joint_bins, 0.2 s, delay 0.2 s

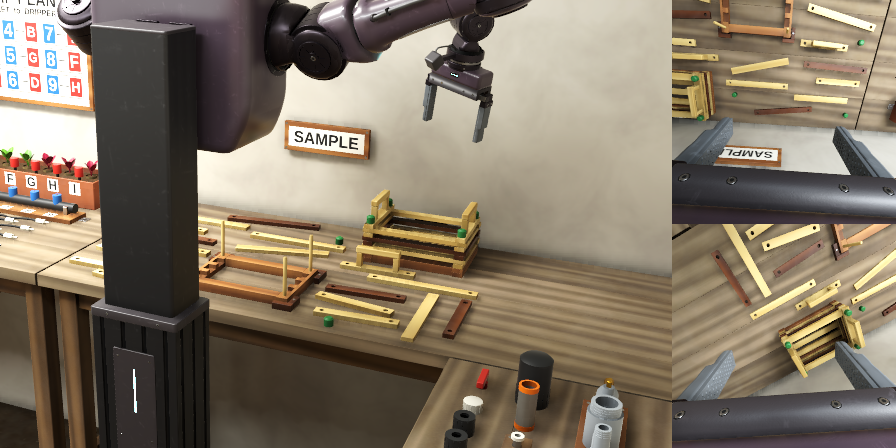R joints 23 114 -15 126 -72 24 146, 368 -380 1172, 15 12 -98, 35 92 17, 110. L joints 138 20 -124 92 -75 44 154, 500 112 1253, 0 0 -100, 0 100 0, 110. Torso joints 850. Base. Camera -1244 -744 1535, 89 33 -33, 36 -93 4

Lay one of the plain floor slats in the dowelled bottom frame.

158 116 90 124 128 120 121 255 128 128 128 128 128 128 128 255 129 128 128 128
